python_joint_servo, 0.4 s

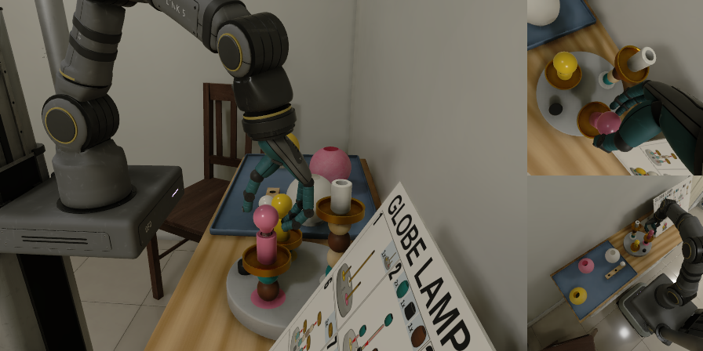R joints 9 20 -25 97 18 57 -49, 425 -196 167, -43 -7 -90, 89 11 -44, 44, tips 13 11 105, 18 68 105, 4 67 105. Torso joints 505. Base. Camera 479 -659 410, -12 92 -38, 99 12 -3
arm.servo_j([0.164, 0.349, -0.440, 1.690, 0.315, 1.000, -0.856])
arm.gripper.move(0.044)
arm.move_thumb(0.013, 0.011, 0.105)
arm.move_index(0.018, 0.068, 0.105)
arm.move_middle(0.004, 0.067, 0.105)
torso.move(0.505)
base.move(0.000, 0.000, 0.000)

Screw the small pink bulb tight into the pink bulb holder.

arm.servo_j([0.319, 0.384, -0.253, 1.617, 0.310, 1.184, -1.780])
arm.move_middle(0.004, 0.068, 0.105)
